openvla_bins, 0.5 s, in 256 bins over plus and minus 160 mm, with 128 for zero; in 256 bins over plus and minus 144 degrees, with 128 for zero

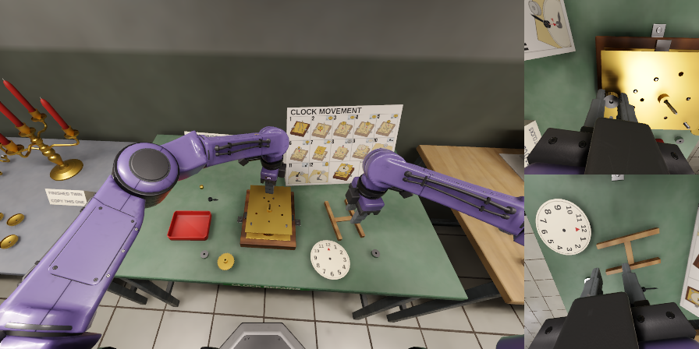R 276 118 649, 0 64 77, -5 -77 64, 34. L 29 43 752, 0 64 77, -22 75 -62, 23. Base. Head 0 50. Camera 697, 0 -64 -77

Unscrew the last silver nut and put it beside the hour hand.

116 112 127 128 130 130 93 128 128 128 128 92 84 1 128 128 128 128 128
